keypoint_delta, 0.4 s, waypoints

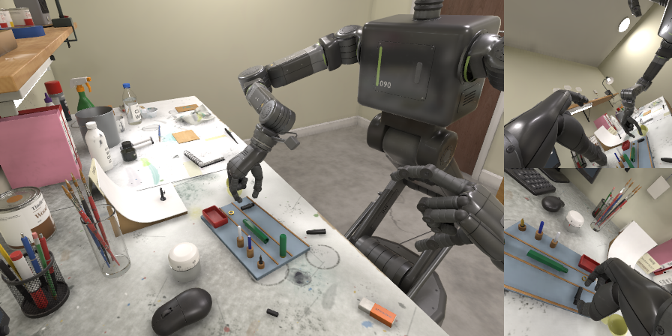R -35 461 683, 0 100 0, -90 0 -44, 18, tips 15 21 124, 16 65 124, 6 44 73, -10 40 65, -21 39 59. L 228 286 372, -63 42 65, 30 91 -30, 96, tips 15 12 123, 23 -106 124, 6 -106 125, -10 -40 66, -21 -39 59. Base. Camera 511, -2 48 88, 100 4 0

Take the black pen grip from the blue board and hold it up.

R500500500510499505490499495t500495500i499512501m500500502r500500502l500500501 L500500500t500500500r500500500l500500500 B500500500
